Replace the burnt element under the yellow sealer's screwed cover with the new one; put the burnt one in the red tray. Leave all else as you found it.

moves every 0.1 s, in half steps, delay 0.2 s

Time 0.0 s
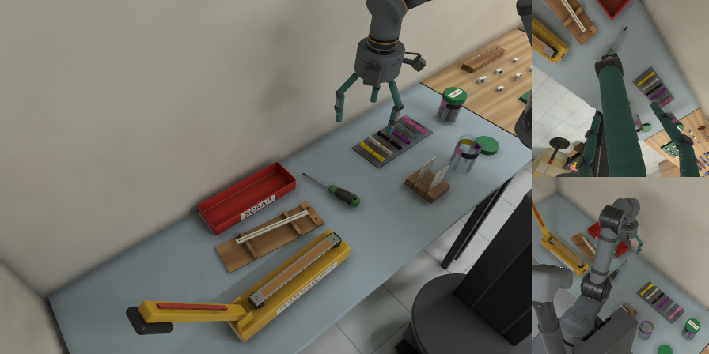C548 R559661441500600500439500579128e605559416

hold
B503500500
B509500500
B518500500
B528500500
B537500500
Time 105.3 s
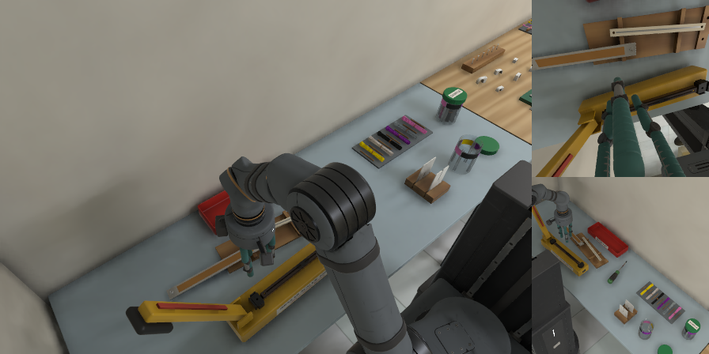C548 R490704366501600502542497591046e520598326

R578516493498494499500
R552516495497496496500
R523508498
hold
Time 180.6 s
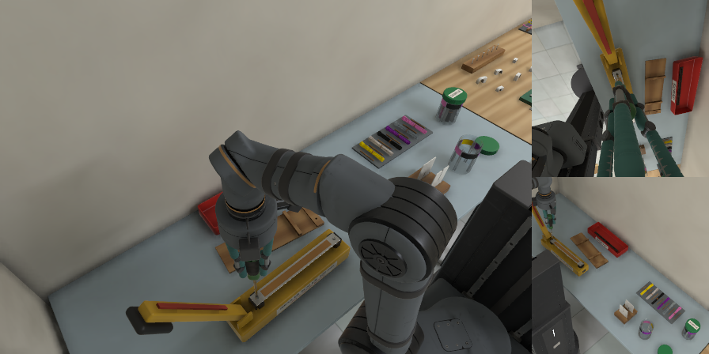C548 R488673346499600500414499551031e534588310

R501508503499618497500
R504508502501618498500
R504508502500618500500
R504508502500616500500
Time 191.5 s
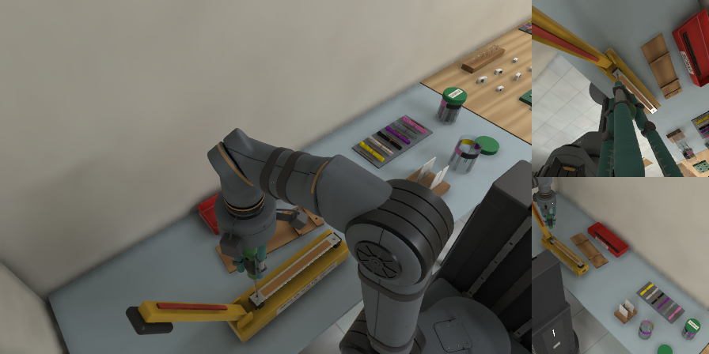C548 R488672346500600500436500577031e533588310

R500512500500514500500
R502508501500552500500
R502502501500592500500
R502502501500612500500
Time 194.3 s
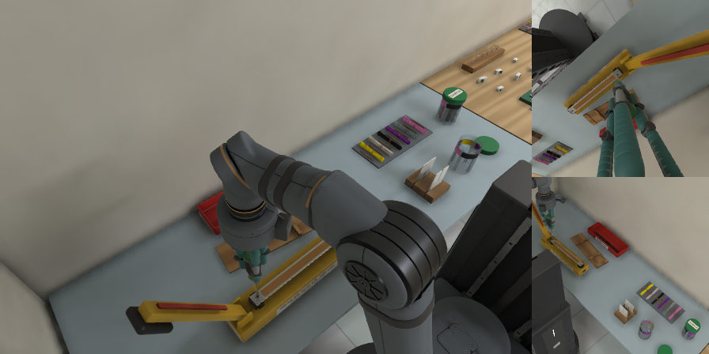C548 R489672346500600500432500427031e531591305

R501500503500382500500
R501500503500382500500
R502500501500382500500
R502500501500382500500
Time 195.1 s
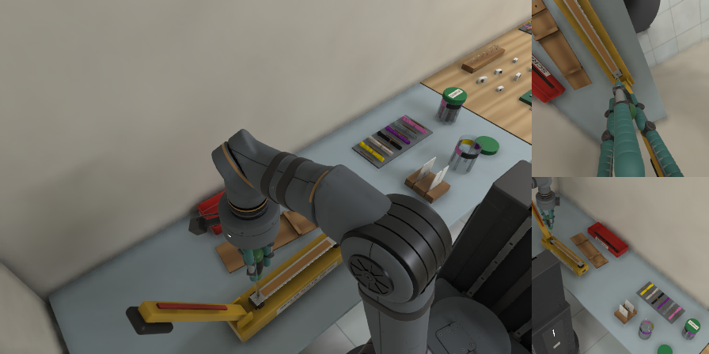C548 R490672346500600500584500446031e532589306

R497500501498380499500
R497500501500382500500
R497500501500382500500
R498500499500382500500e497502501
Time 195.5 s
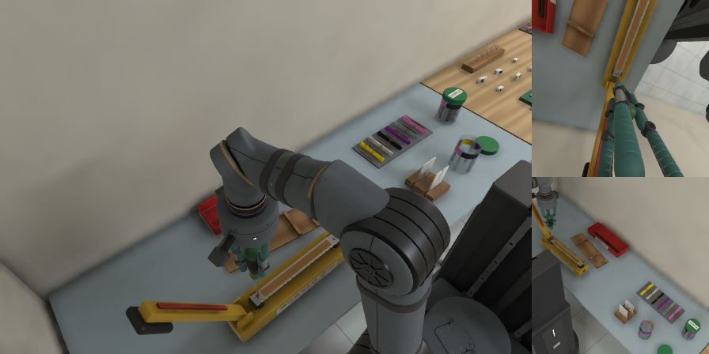C548 R489672347500600500595500533031e532589307

R497500501500382500500
R498500499500382500500
R498500499500380500500
R498500499500380500500
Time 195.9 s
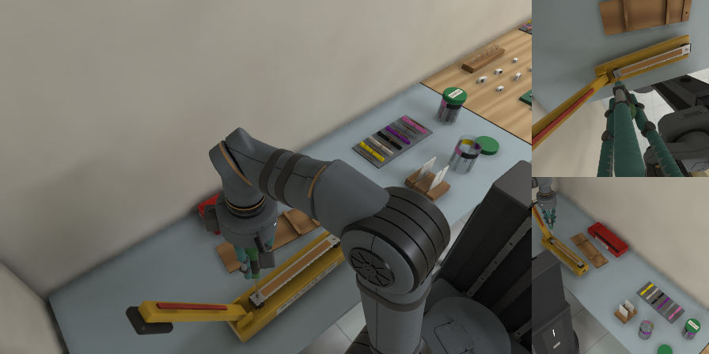C548 R488672347500600500535500594031e532589308

R499498497500388500500
R499498497500412500500
R500500500500442500500
R500500500500472500500
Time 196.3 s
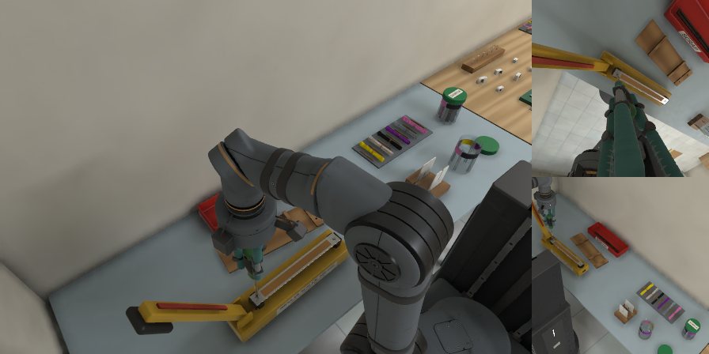C548 R488672346500600500452500588031e533588309

hold
R500500500500498500500
hold
R500500500
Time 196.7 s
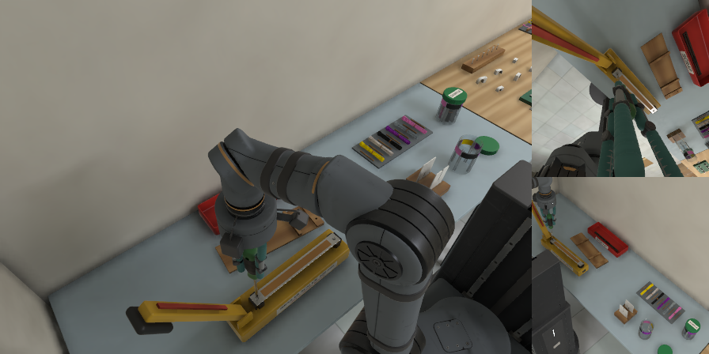C548 R488672346500600500436500577031e534588310

hold
R500506500500504500500
R500512500500514500500
R500510500500552500500
R500502500500592500500
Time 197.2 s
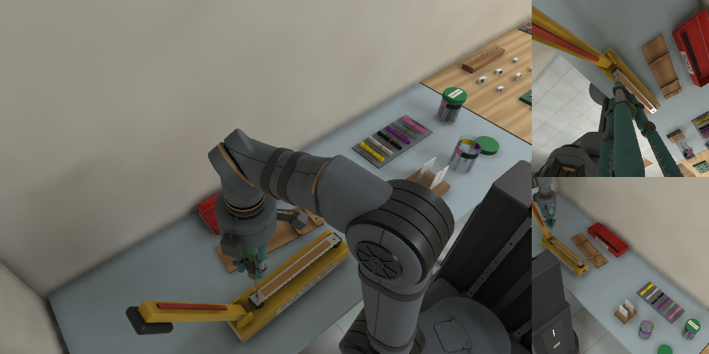C548 R488673346500600500437500577031e533588310

R502502501500612500500
R501502503500616500500
R501502503498616499500
R502502501500616500500
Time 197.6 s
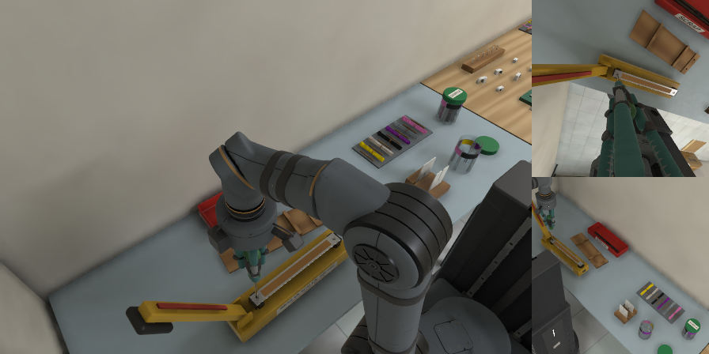C548 R488673346500600500490500600031e533588309

R502502501500614500500
R503502499500614500500
R502502501500616500500
R503502499500616500500
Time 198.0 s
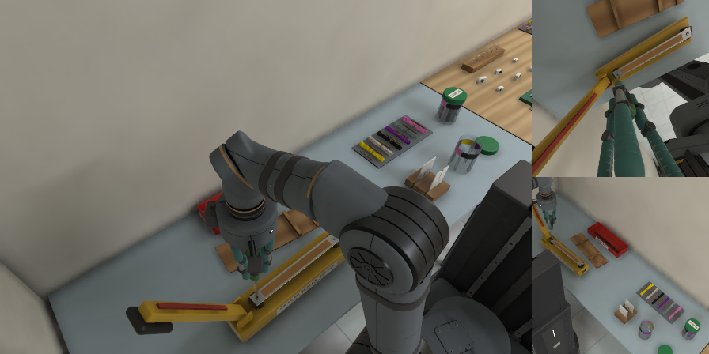C548 R489673346500600500569500572031e532589308

R503502499500614500500
R503502499500614500500
R503504499500616500500
R501504498501616498500
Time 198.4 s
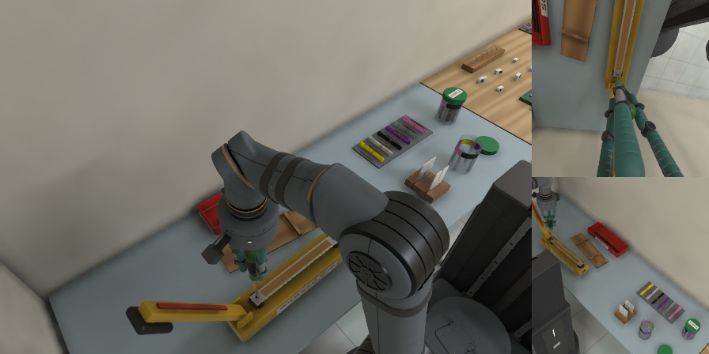C548 R489673346499600500600501494031e532589307

R501504498501616498500
R501504498498614499500
R500504500498616499500
R500504500499616497500
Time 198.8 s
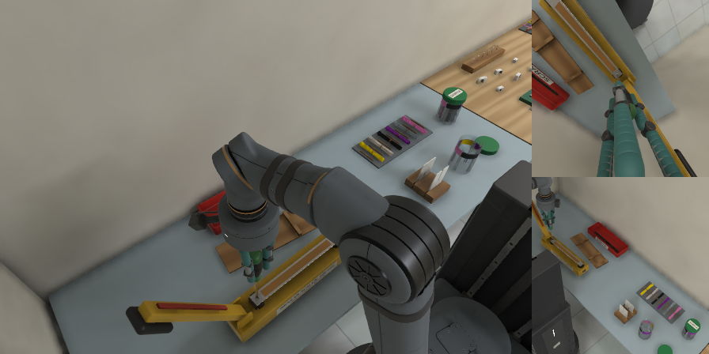C548 R489673346499600500560500420031e531590306

R499504497501616498500
R501504498501614498500
R500504500501616498500
R500502500498604499500
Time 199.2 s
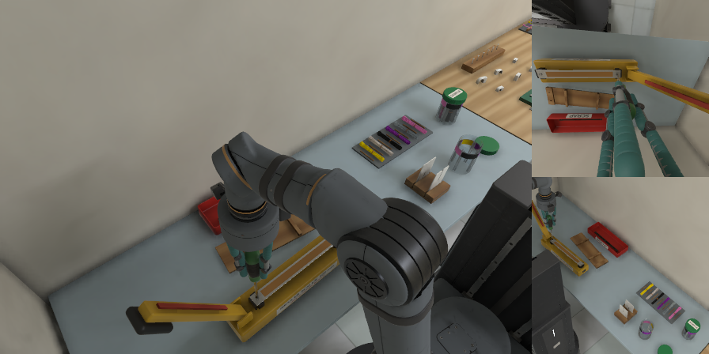C548 R489674346499600500478500402031e531590305

R500496500499550497500
R502490501501488498500
R503490499501432498500
R502496501500398500500
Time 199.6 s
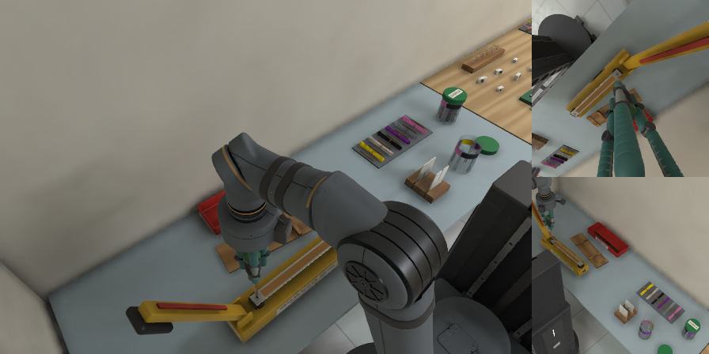C548 R489673345499600500422499437031e531591305

R501500503500384500500
R501500503500382500500
R502498501500382500500
R502498501500382500500
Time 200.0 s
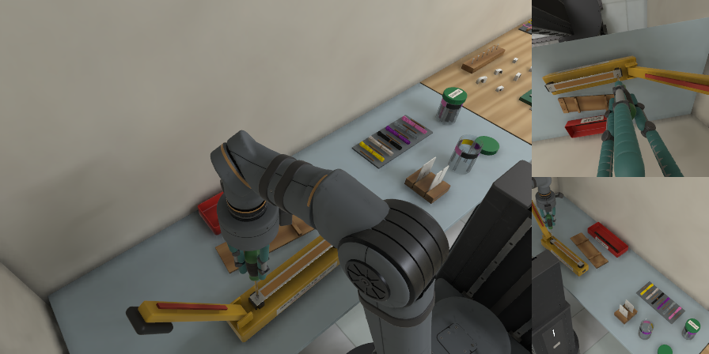C548 R489672346500600500478500403031e531590305

R499500502500382500500
R498500504500382500500
R498500504500382500500
R499500502500380500500
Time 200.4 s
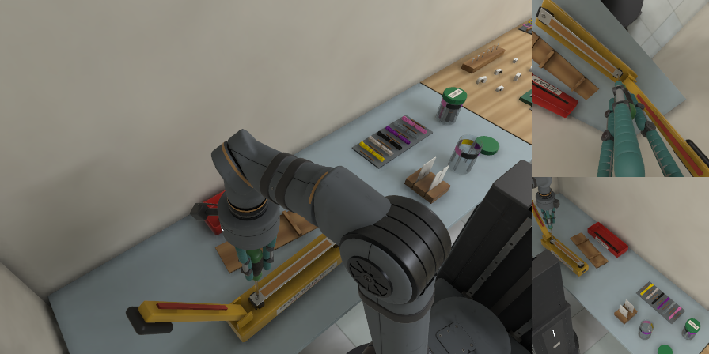C548 R489672346500600500562500422031e532589306

R499500502500382500500
R497500501498382499500
R497498501498384499500
R498500499500382500500
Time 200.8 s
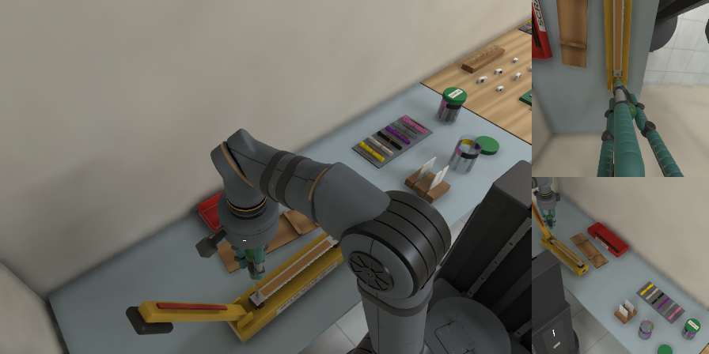C548 R489672346500600500600500500031e532589307

R498500499500382500500
R498500499500382500500e500500500
R498500499500382500500
R499500497500380500500
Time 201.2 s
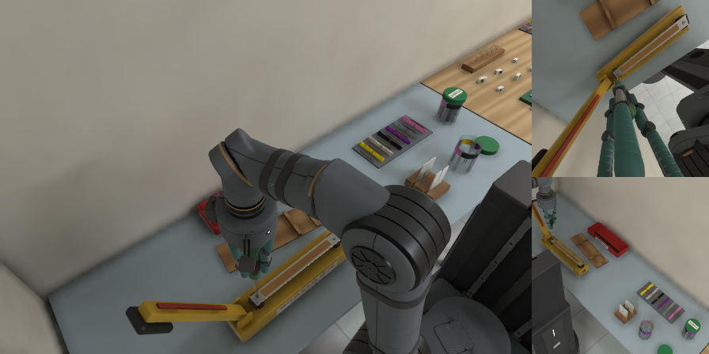C548 R488672346500600500563500577031e532588308

R499498497500382500500
R500500500500386500500
R500500500500412500500
R501500498500442500500
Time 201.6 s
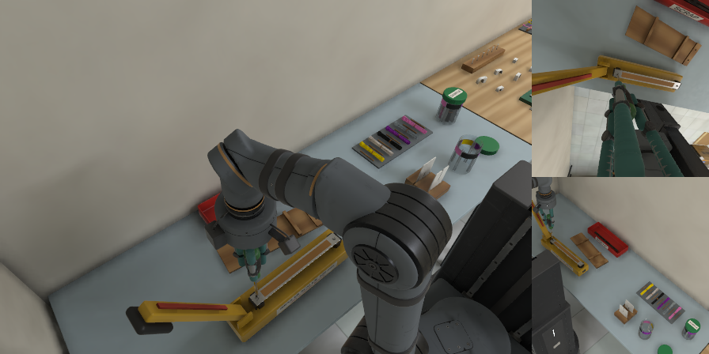C548 R488672346500600500480500598031e533588309

R501498498500472500500
R500500500500490500500
hold
R500500500
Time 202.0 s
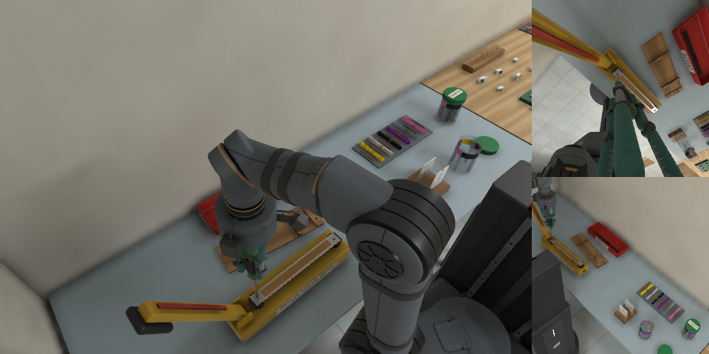C548 R488672346500600500437500578031e534588310

R500500500
R500506500500504500500
R500510500500514500500
R500508500500552500500
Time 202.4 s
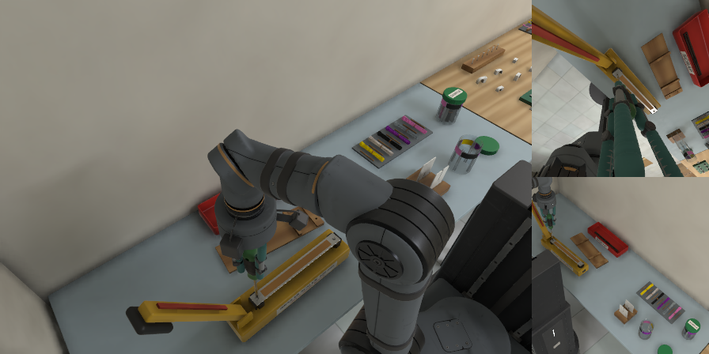C548 R488672346500600500436500577031e534588310

R499504502500592500500
R501502503500610500500
R501502503500614500500
R501502503500616500500
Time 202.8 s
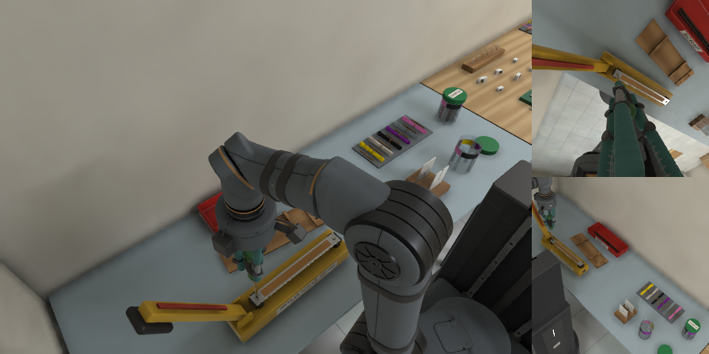C548 R488674346500600500469500595031e533588309

R502502501500616500500
R504502502500616500500
R504502502500616500500
R502502501500614500500
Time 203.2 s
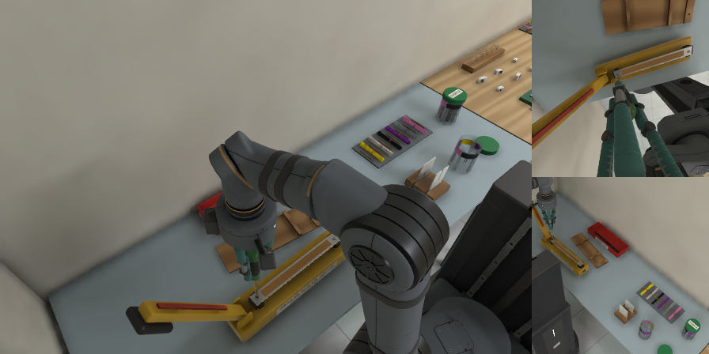C548 R488674346500600500552500585031e532589308

R503502499501614498500
R503502499501616498500
R503502499500616500500
R503502499500614500500
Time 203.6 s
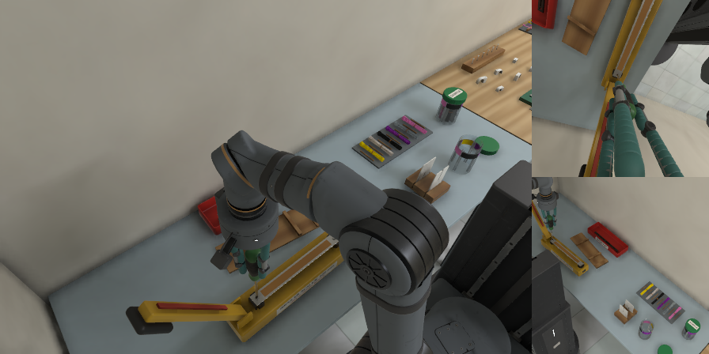C548 R489674346500600500599500515031e531589307

R503502499501614498500
R501502498501616498500
R501502498501614498500
R501502498499614497500
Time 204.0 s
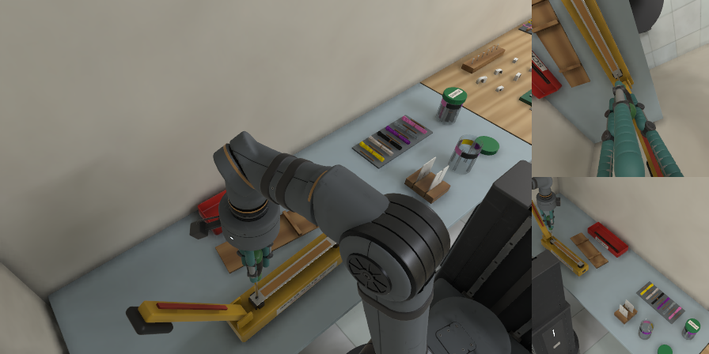C548 R489674346499600500575500434031e532590306

R501502498498614499500
R501502498501616498500
R499502497501616498500
R498502499499616497500
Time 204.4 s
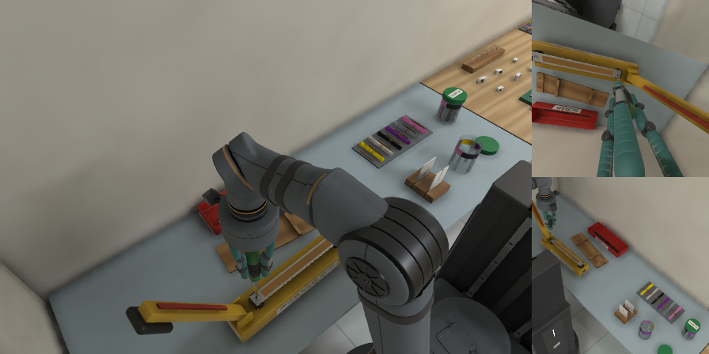C548 R489674346499600500499500400031e531590305

R500502500498604499500
R500496500498550499500
R501490498501486498500
R501490498501432498500
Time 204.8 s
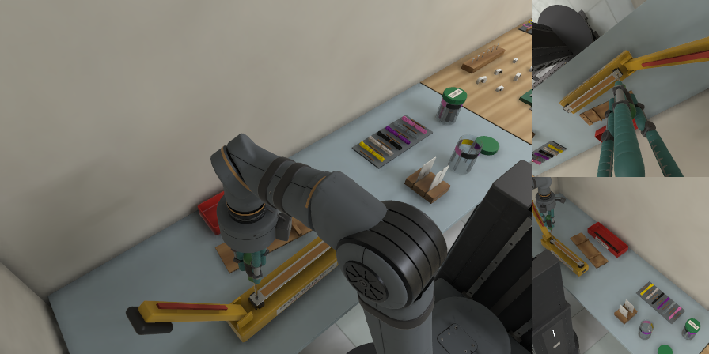C548 R489674345499600500425499434031e531591305

R502494501500398500500
R504498502500384500500
R501500503500382500500
R499500502500382500500
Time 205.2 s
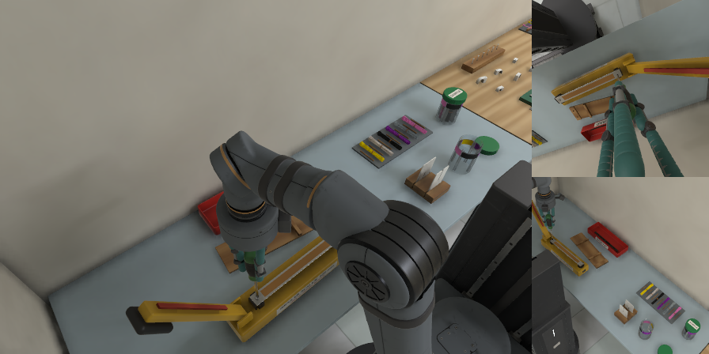C548 R489672345500600500457500410031e531590305

R501500503500382500500
R501500503500382500500
R499500502500382500500
R499500502500382500500
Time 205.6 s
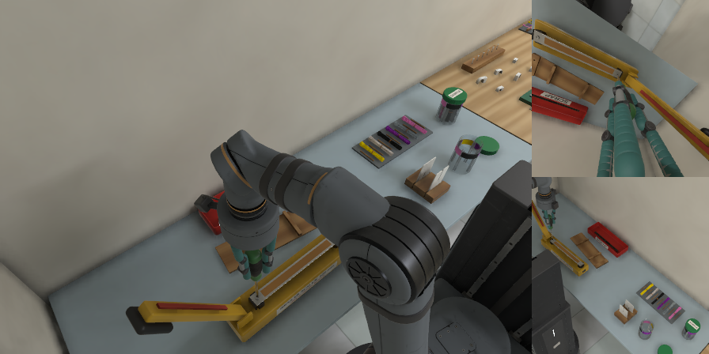C548 R489672346500600500543500410031e532590305

R499498502500382500500
R499498502500382500500
R497500501498380499500
R497500501498380499500
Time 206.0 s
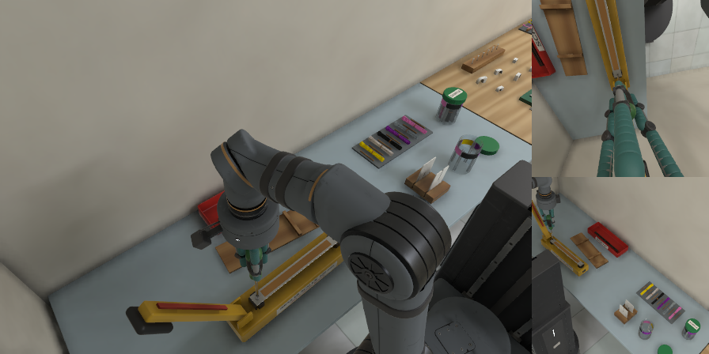C548 R489672346500600500597500476031e532589306

R497500501500382500500
R498500499500382500500
R498500499500382500500e500500500
R498500499500382500500
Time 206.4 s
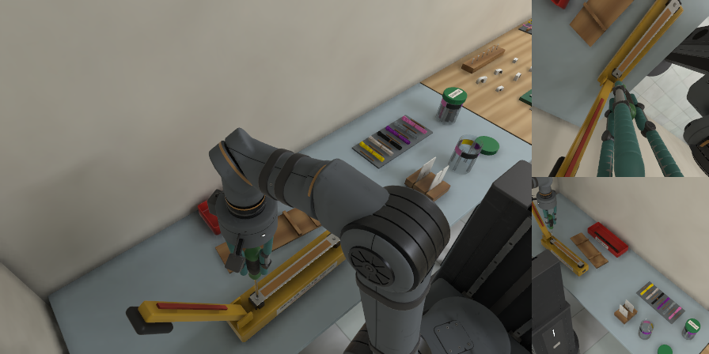C548 R489672346500600500579500562031e532589308

R498500499500382500500
R498498499500382500500
R498498499500386500500
R501500498500412500500
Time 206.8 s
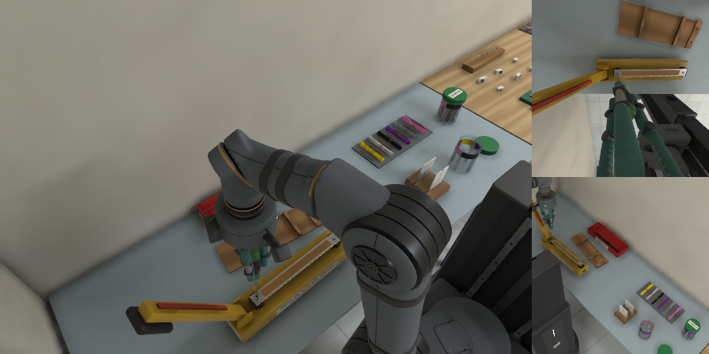C548 R488672346500600500502500600031e533588309

R501500498500442500500
R500500500500472500500
hold
R500500500500498500500
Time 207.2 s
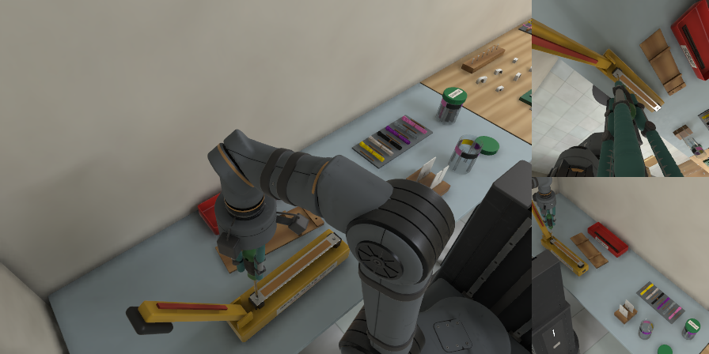C548 R488672346500600500440500580031e534588310

hold
hold
R500506500500504500500
R500512500500514500500
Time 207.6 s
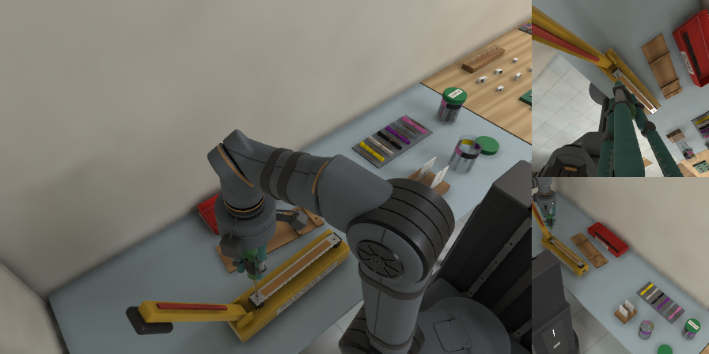C548 R488672346500600500436500577031e534588310

R500510500500552500500
R500504500500594500500
R502502501500612500500
R502502501500616500500
